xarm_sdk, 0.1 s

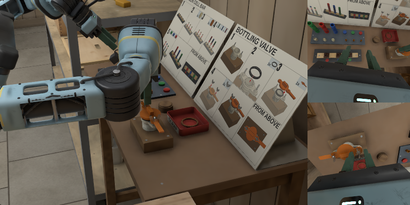R 538 -29 114, 0 -1 -100, 0 100 -1, 30. L 506 234 201, 67 -14 -73, -20 -98 0, 48. Base. Camera 227 -1070 691, 27 83 -48, 95 -32 -2
right.set_servo_cartesian([538.2, -29.4, 114.2, -179.2, -0.1, 179.8])
right.set_gripper_position(231)
left.set_servo_cartesian([506.0, 234.4, 200.6, -179.9, -42.8, -11.7])
left.set_gripper_position(370)
base.move(0.0, 0.0, 0.0)

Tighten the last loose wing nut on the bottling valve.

right.set_servo_cartesian([538.6, -14.4, 122.2, -179.2, -0.1, 179.8])
left.set_servo_cartesian([505.8, 234.4, 200.7, -179.9, -42.9, -11.7])
left.set_gripper_position(366)
base.move(0.0, 0.1, 0.0)
